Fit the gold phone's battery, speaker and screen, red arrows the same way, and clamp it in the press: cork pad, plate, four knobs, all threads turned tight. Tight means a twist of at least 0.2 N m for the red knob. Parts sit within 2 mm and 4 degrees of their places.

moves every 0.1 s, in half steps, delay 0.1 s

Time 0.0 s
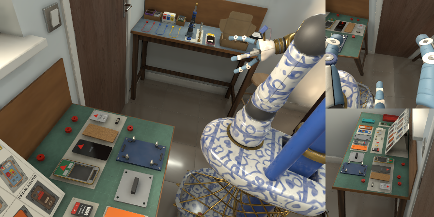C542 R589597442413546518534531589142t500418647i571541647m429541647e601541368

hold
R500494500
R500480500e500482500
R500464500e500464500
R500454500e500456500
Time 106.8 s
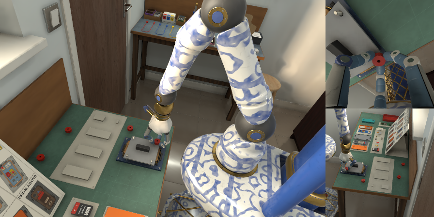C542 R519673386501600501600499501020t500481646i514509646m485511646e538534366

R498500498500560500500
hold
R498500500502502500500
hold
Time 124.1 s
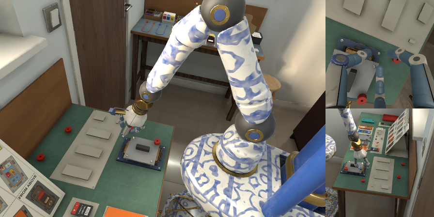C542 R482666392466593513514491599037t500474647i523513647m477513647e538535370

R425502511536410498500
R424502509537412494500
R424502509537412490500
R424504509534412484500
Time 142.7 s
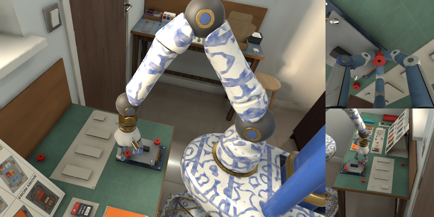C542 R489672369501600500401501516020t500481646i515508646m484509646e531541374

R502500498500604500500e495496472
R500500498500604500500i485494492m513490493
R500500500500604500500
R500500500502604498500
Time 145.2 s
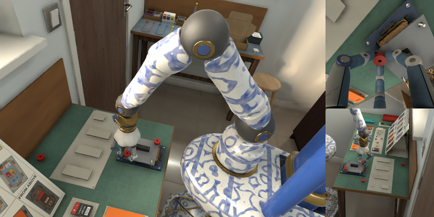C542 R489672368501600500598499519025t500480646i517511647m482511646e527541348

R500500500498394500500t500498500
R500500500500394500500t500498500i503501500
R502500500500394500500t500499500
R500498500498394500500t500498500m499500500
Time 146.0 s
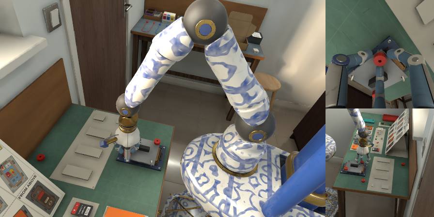C542 R489672368501600501469499595033t500475646i521512647m479512646e530540365

R500500500498394500500
R500500500500394500500
R500498500500396500500
R500498500498396498500
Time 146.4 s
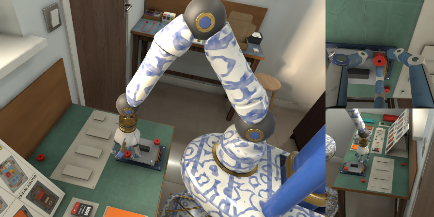C542 R489673368501600501415500552033t500475646i521512647m479512646e531541371

R500500500498396500500
R500500500500396500500
R502500500500394500500
R500500500498394500500
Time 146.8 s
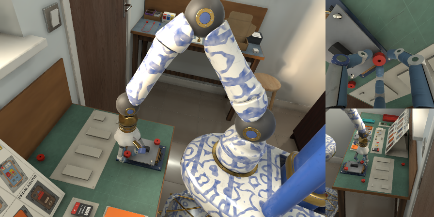C542 R489672369501600501403501476033t500475646i521512647m479512646e532542378

R500500500498396500500e510516545
R500500500500396502500
R502500500500396502500
R502498500500394500500
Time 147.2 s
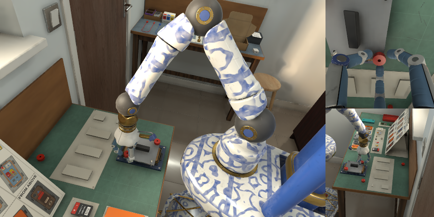C542 R489673369501600500450501414033t500475646i521512647m479512646e534545387

R500500502498394500500
R500500502498396500500
R500500500500396500500
R500500500500394500500
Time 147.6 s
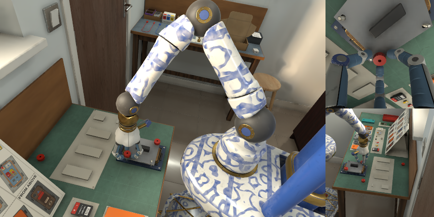C542 R489672369501600500536500407033t500475646i521512647m479512646e536550397

R500500500498394502500
R500500500498396502500e509526539
R502500500500402500500
R500500500500440500500
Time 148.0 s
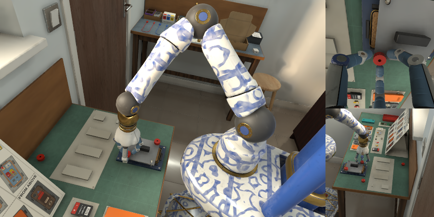C542 R489672369501600500592499460033t500475646i521512647m479512646e537556404

R500500500500480500500
hold
hold
Rt500502500i497498499m502499500
Rt500504500i495497499m504498500
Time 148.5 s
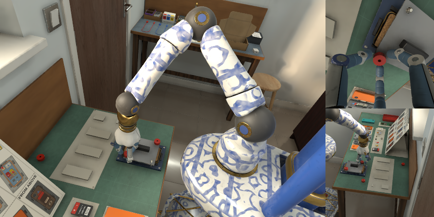C542 R489673369501600501597499477033t500475646i521512647m479512646e537556405

R500498500500504500500i496497500
R500498500500510500500t500504500i496498500m504498500
R500498500500522500500t500504500i497498500m504497500
R500500500500536500500t500504500i498499500m504497500
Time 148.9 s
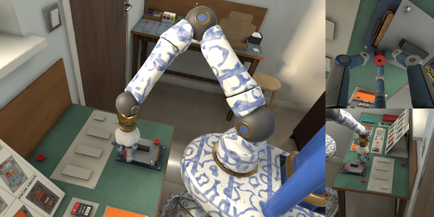C542 R489672369501600501595499469023t500480646i517510647m483510647e537555404

R500500500500564500500t500501500i497499499m502498499
R500500500500590500500t500505498i491496496m507495496
R500500500500602498500t500508496i487493494m511493494e493480471
R500500500502604498500t500509495i486493493m512492493
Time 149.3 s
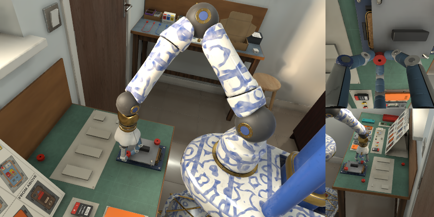C542 R489672369501600500560499420021t500481646i516509646m484509646e536551399

R500500500502604500500t500510495i486492492m513492493
R500500498502604500500t500510495i485492492m514492492e494482466
R500500500500606500500
R500498500500606498500
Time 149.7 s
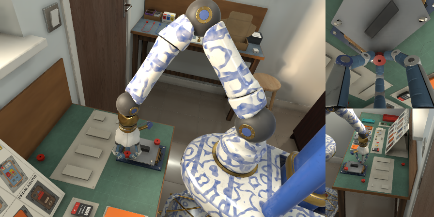C542 R489673369501600500485500401020t500481646i516508646m485509646e535547391

R500500500500604498500
R500500500502604500500
R500498500502604500500
R500500500500604500500
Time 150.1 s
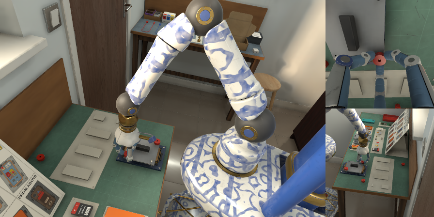C542 R489672369501600501419501441020t500481646i515508646m485509646e533543383

R500500500500604500500
R500500500500604498500
R500500500500602498500
R500500500502602500500e493494471
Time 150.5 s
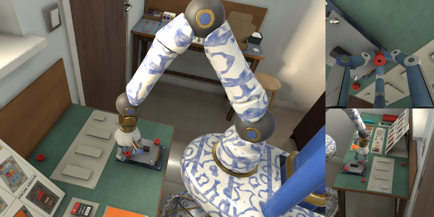C542 R489673369501600500401501515020t500481646i515508646m485509646e532541375

R500500500502604500500
R500500500500604500500
R500500500500604500500
R500500500502604500500
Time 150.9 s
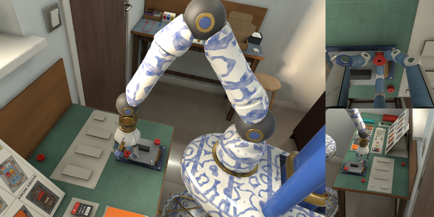C542 R489673369501600500441500581020t500481646i515509646m485509646e530540368

R500500498502604500500
R500500498500604500500
R500500500500604500500
R500500500500602500500
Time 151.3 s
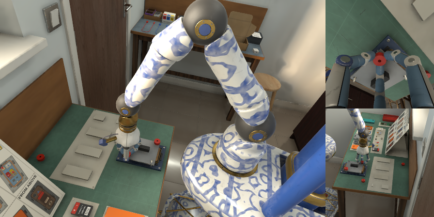C542 R489673369501600500507500600020t500482645i515509646m484509646e529540362

R500500500502602500500
R500500500502604500500e495504468
R500500500500604500500
R500500500500604500500
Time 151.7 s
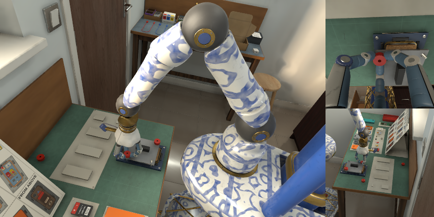C542 R489673368501600500575499566020t500482645i515509646m484510646e528540355

R500500500502604500500
R500500500502596500500
R498500500500560500500
R498500500m513491493
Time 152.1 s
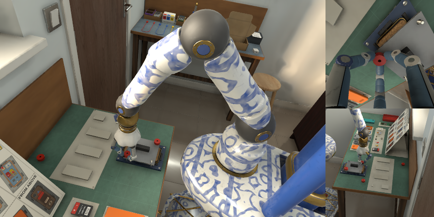C542 R489673368501600500600499497020t500482645i515509646m485510646e527542347

hold
hold
Rt500505498i493496497m507496497
R500500500500494500500t500501500i500499500m501500500
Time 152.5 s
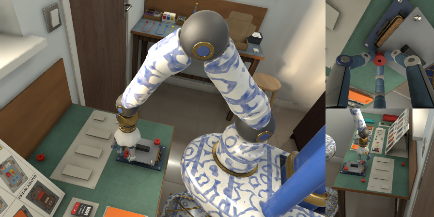C542 R489673368501600500600499495020t500482645i515509646m484509646e527542347

R500500500500484500500t500499500i501500500m499501500
R500500500500470500500t500498500i501500500m499501500
R500500500500440500500t500498500i502501500m499501500
R500500500500410500500t500497500m498501500
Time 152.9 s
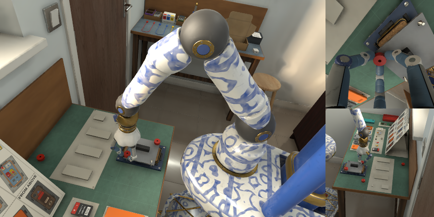C542 R489673368501600500598499521025t500480646i517510647m482511646e527541349

R500500500500396500500t500498500i502501500m498501500
R500500500498394500500
R500500500498396500500t500499500i503501500m498501500e505496544
R500500500500396500500t500498501m498501500
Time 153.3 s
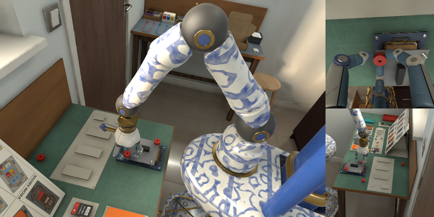C542 R489673368501600500562499579029t500478646i519511647m481511646e528541354

R500498500500396500500i502501500
R500498500498396500500
R500500500498396500500t500499500m499500500
R500500500500396500500
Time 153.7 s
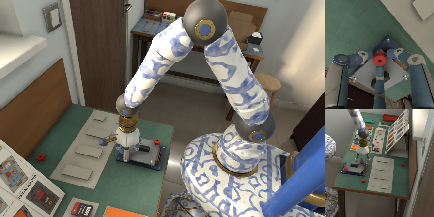C542 R489673368501600500478500597033t500476647i521512647m479512646e530540364

R500500500500396500500
R500500500498396498500
R500500500498396498500
R502500500500396500500
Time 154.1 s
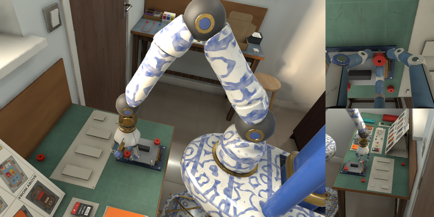C542 R489673369501600500415501552033t500475647i521512647m479512646e531541371

R502500500500394500500
R500498500498394500500e507510543
R500498500498396500500
R500500502498396500500
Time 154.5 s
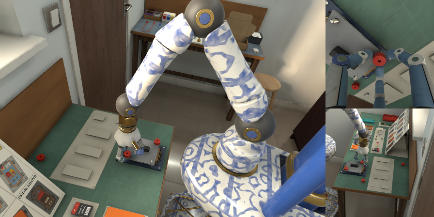C542 R489672369501600500403501475033t500475647i521512647m479512646e532542379

R500500500500396500500
R500500500500396500500
R502500500498396500500
R500500500498396500500
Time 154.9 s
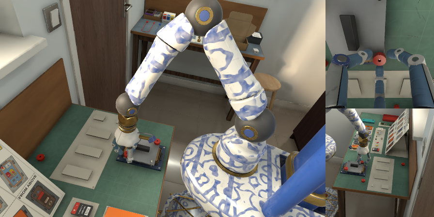C542 R489673369501600500450501414033t500475647i521512647m479512646e533545387

R500500500500396500500e509518541
R500500500500396502500
R500500500498396502500
R500498500498396500500
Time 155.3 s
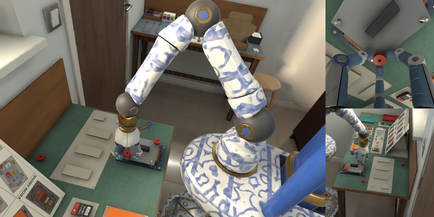C542 R489673369501600501526500404033t500475647i521512647m479512646e535549395

R502500500500394500500
R502500500500394500500
R500500500498396500500
R500500500498404500500
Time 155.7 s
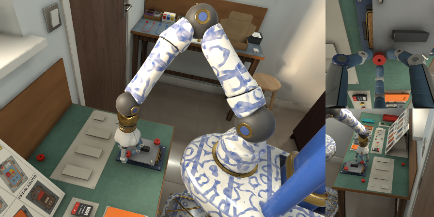C542 R489673369501600501582499443033t500475647i521512647m479512646e536553401

R500500500500440502500
R500500500500478502500
hold
hold
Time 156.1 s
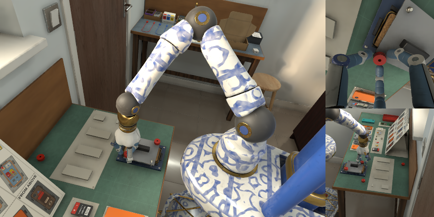C542 R489673369501600501597499477033t500475647i521512647m479512646e537556405

Rt500503500i497498500m502499500
R500500500500502500500t500505500i495497500m504498500
R500498500500506500500t500505500
R500498500500510500500t500505500i495497500m504498500
R502498500500520500500t500505500i495497500m504498500e500500500
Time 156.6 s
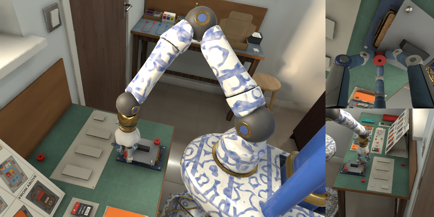C542 R489673369501600501597499475026t500479647i518510647m481511646e537556404

R500500500500536498500t500500499i499500499m504498500
R500500500500564498500t500500499m504497500
R500500498502590500500t500506497i492496496m505496497
R500500500502602500500t500511496i487493494m509493494
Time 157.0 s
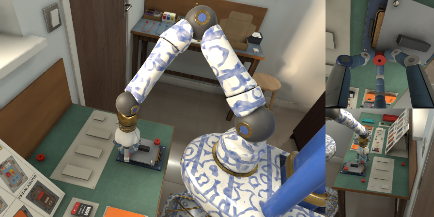C542 R489673369501600500580499440023t500480646i517509647m484510647e536553401

R500500500500604500500t500514494i482490491m514491491
R500498500500604500500e495480470
R500498498500604498500m514491492
R500500500500604498500i484491492
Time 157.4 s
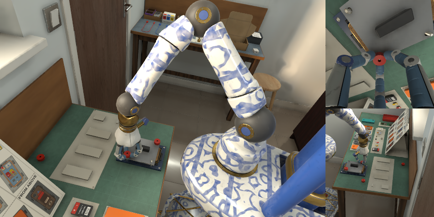C542 R489673369501600500514500401020t500482646i515509646m485509646e535548394

R500500500502604500500t500513495i485491492
R500500500502604500500
R500500500500604500500
R500500500500604500500
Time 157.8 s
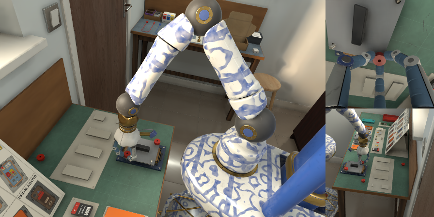C542 R489673369501600500440501420020t500482647i515509646m485509646e533544385

R500500500502604498500e495490468
R500500500502604498500
R500500500500604500500
R500500500500604500500
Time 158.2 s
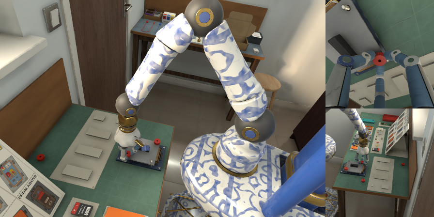C542 R489673369501600501401501486020t500482647i515509647m485509646e532542378

R500500500500604500500
R500500500502604500500
R500500500502604500500
R500500500502604500500i485489492m514490492
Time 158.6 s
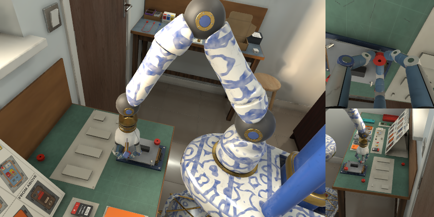C542 R489673369501600500421501561020t500482647i515509646m484509646e530541370

R500500500502604500500
R500500500500602500500
R500500500500602500500e496498474
R500502500502604500500
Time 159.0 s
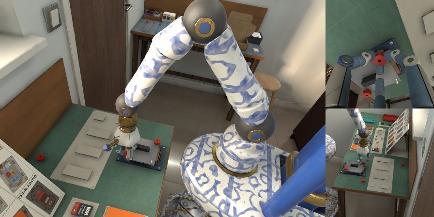C542 R489673369501600500478500597020t500482647i515508647m484509646e530540364

R500502500502604500500
R500500500502604500500
R500502500502604500500
R500502500502604500500
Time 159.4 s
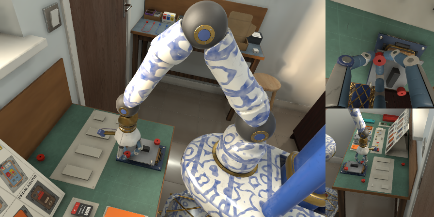C542 R489673368501600500562499579020t500482647i515508647m484509646e528541355

R500502500502604500500e495504472
R500502500500602502500
R500502500500596502500
R500502500502560500500
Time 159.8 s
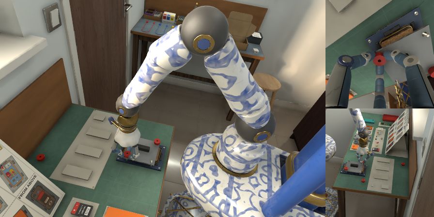C542 R489673368501600500598499522020t500482647i515508647m484509646e528541351

hold
R500500500500502500500
hold
Rt500510496i489492495m511492494
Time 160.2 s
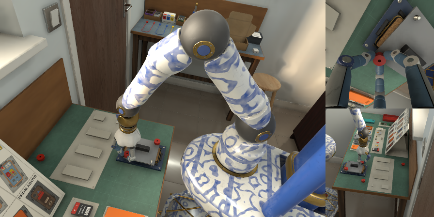C542 R489673368501600501600499494020t500482647i515508647m484509646e527542348

Rt500503498i496497498m504497498
R500502500500494498500t500499500i501500500m499500500
R498502500500484498500t500499500i501500500m499501500
R498500500500472500500t500498500i502501500m499501500
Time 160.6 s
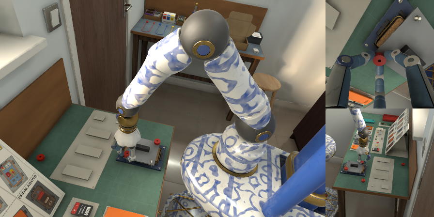C542 R489673368501600501600499500023t500480647i517509647m483510647e527542348

R500500500498442500500t500498500m498501500
R500500500498412500500t500495500i505503499m495503500
R500500500500400500500i505503499m496502500
R500500500500398500500
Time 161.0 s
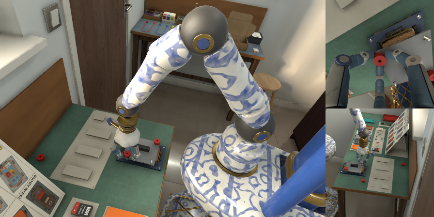C542 R489673368501600501584499555031t500476647i520512647m479512647e528541353

R500498500498398500500i501501500
R500498502498398500500
R500500500500398500500
R500500500500398500500
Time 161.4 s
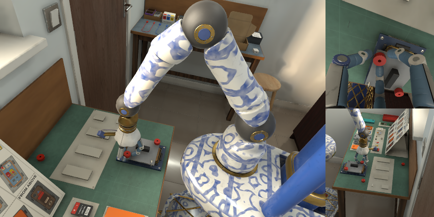C542 R489673368501600500530499595034t500475647i522513647m478512647e529540359

R500500500498398498500
R500500500498400498500
R500500500498400500500
R502500500498398500500e507502539
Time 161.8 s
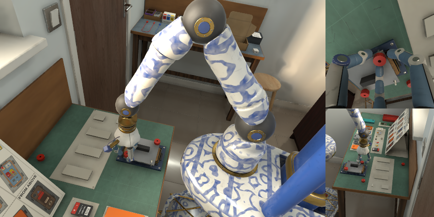C542 R489673368501600500447500585034t500475647i522513647m478512646e530541367

R502498500498398500500
R500500500500398500500
R500500500500400500500
R500500500498400500500
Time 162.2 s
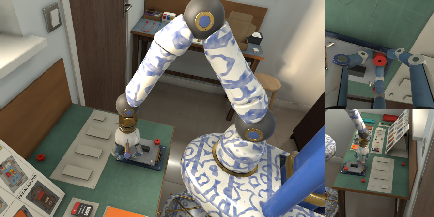C542 R489673368501600501403501523034t500475647i522513647m478512646e531541374

R500500502498398500500
R500500502498398500500
R500500500498398500500e507512543
R500498500500406500500
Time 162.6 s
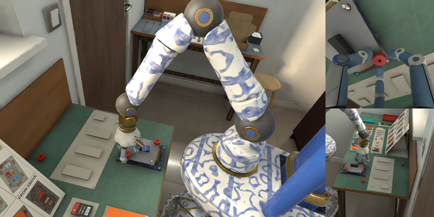C542 R489673369501600500414501448034t500475647i522513647m478512646e532544383

R500498500500442500500
R500500498500480500500
hold
hold
